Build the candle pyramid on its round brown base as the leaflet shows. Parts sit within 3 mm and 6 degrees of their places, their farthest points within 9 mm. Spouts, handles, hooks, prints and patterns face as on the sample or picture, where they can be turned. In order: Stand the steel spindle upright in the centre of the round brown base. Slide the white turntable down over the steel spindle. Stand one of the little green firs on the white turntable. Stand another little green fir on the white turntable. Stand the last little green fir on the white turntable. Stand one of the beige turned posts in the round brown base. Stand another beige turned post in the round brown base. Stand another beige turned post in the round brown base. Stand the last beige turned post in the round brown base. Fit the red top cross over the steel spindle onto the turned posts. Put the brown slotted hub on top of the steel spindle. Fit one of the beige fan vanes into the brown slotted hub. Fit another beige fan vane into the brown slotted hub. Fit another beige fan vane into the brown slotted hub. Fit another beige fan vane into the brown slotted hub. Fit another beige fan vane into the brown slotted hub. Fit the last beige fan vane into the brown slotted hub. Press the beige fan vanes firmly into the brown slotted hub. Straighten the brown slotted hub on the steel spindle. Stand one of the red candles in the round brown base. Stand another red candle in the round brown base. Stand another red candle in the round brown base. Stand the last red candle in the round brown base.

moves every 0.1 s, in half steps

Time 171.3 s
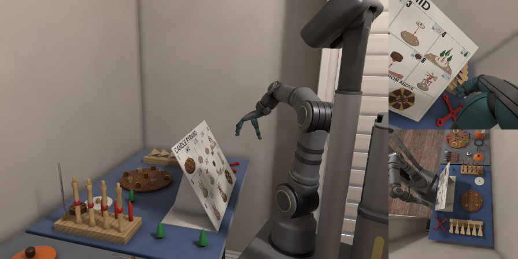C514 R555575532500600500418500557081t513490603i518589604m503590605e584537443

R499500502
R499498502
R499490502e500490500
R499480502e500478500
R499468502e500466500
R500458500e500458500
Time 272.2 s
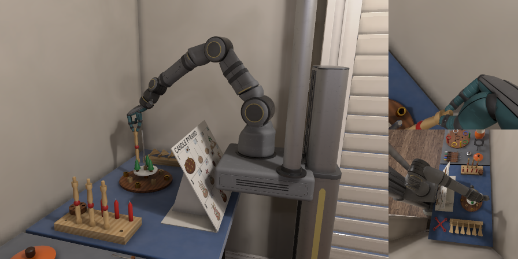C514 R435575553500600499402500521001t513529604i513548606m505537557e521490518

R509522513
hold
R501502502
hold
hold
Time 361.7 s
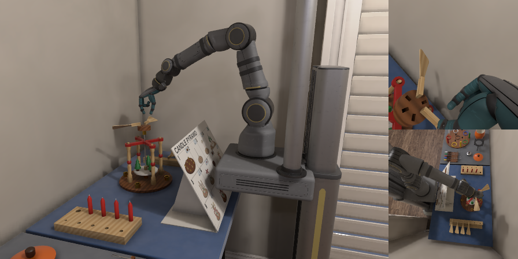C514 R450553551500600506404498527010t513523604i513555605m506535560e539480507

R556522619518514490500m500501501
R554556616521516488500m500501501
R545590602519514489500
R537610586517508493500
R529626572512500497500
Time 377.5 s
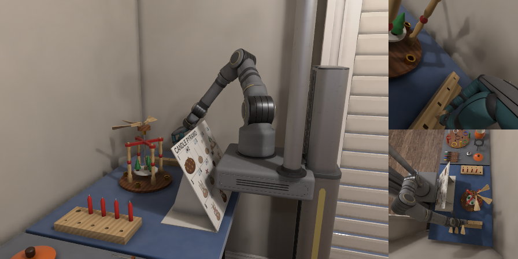C514 R479603586501600499405501532000t513531604i514546606m505537553e547499548

R474394469494552494500
R474410472495552496500
R479428476496548498500
R480440477496544498500
R483448478496542498500
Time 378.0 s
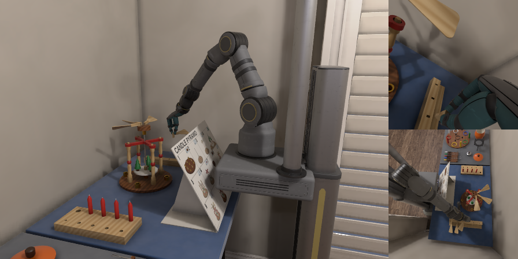C514 R474583579503600494424506565000t513531604i514546606m505538553e534485522

R483452478499540498500
R484454477499540498500
R483454475501542497500
R482452474499546496500
R480448470501550497500
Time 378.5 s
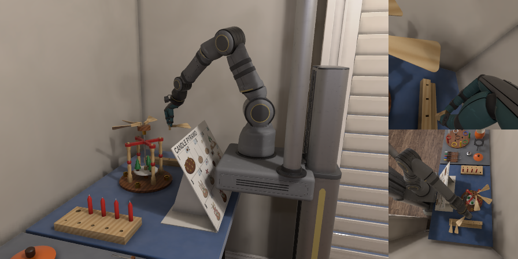C514 R470572573502600492449508586000t513531604i514546606m505538553e529483505

R476444465502556496500
R472440459504562495500
R469440451504566492500
R467440445506568491500e452538433
R464446440505568489500
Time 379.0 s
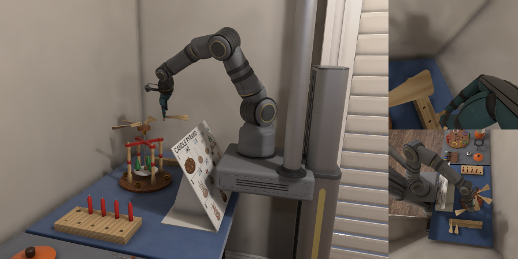C514 R464559564503600494495507600000t513531604i514546606m505538553e522487490

R460452433504568488500
R454464425501570487500
R451478417501568487500
R450504415499564488500
R452526419498554489500
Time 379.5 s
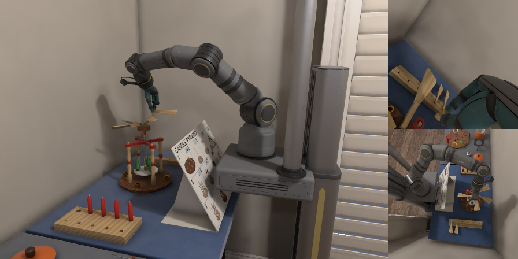C514 R454551546508599494547502588000t513531604i514546606m505538553e507501484

R465538441496540493500
R479536466495526496500
R492524488
R498512497
hold
